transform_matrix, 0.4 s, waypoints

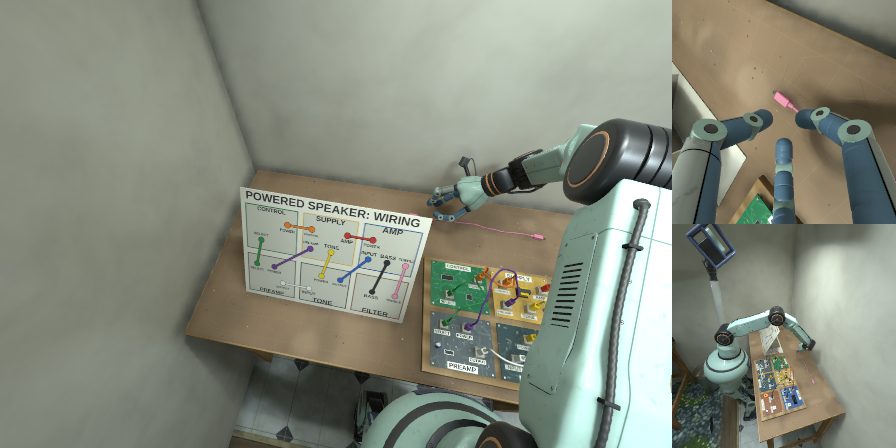R 582 32 71, 2 63 -77, -3 -77 -63, 26, tips 0 -21 147, 18 11 147, -18 11 146. Base. Camera 37 224 754, 53 11 -84, 20 -98 0
matrix: 0.999 -0.028 0.020 0.582 -0.034 -0.772 0.634 0.032 -0.002 -0.634 -0.773 0.071; gripper: 0.026; thumb: 0.000 -0.021 0.147; index: 0.018 0.011 0.147; middle: -0.018 0.011 0.146
base: 0.000 0.000 0.000

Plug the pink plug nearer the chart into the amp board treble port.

matrix: 1.000 0.012 -0.012 0.579 0.017 -0.767 0.642 0.081 -0.001 -0.642 -0.767 0.017; index: 0.019 0.011 0.146; middle: -0.018 0.011 0.147
